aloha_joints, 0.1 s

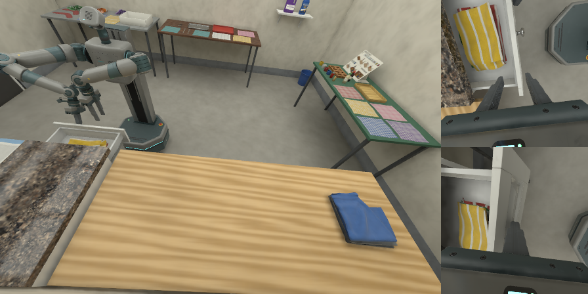R joints 100 28 -121 127 -127 68 16, 566 -111 773, 44 3 -90, -90 -5 -44, 0. L joints 116 30 -111 108 105 -75 -14, 580 122 942, 8 0 -100, -99 -6 -8, 56. Torso joints 592. Base. Camera 1371 934 1752, -63 3 -77, -9 99 11
[2.031, 0.522, -1.938, 1.889, 1.831, -1.310, -0.241, 0.44, 1.753, 0.497, -2.114, 2.208, -2.210, 1.192, 0.277, 0.00, 0.592, 0.000, 0.000, 0.000]

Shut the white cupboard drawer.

[2.030, 0.522, -1.938, 1.888, 1.831, -1.310, -0.242, 0.44, 1.737, 0.491, -2.119, 2.151, -2.278, 1.172, 0.271, 0.02, 0.592, 0.000, 0.000, 0.000]
